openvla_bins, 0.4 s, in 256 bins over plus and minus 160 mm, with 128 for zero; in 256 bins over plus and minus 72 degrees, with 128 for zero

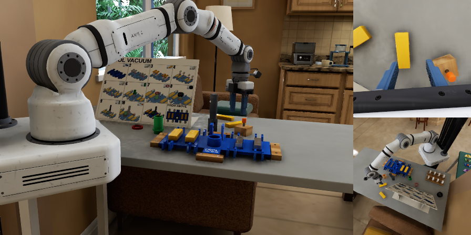R 247 -28 1267, -2 97 24, 53 21 -82, 52. Base. Camera 1169, 2 -97 -24

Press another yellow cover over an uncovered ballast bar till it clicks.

127 141 145 128 132 129 120 128 128 128
